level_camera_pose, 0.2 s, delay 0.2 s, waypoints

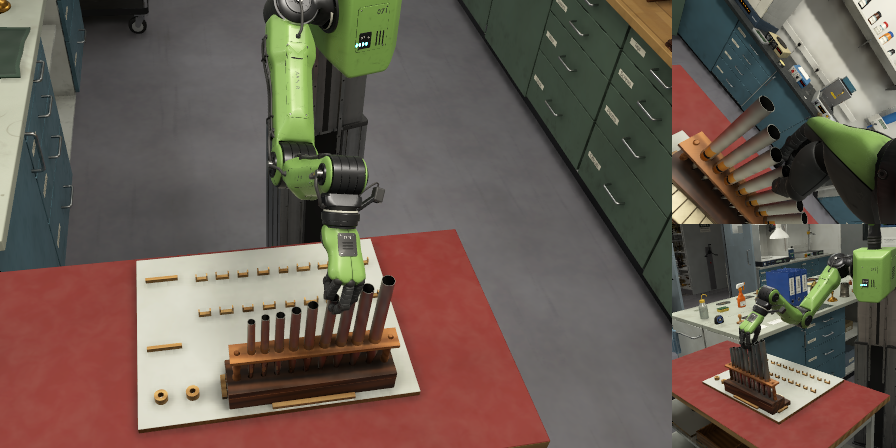R 62 993 863, -24 97 -8, 31 0 -95, 13, tips 15 29 125, 25 56 126, 7 59 125, -10 40 60. Base. Camera 2167, 4 68 73, 100 -6 0
R515748466476597492531500405013t500500500i500500500m500500500r500500500 B500500500

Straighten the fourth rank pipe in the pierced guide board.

R514748467476597492531500405000t500509498i499496499m500496498r500502500
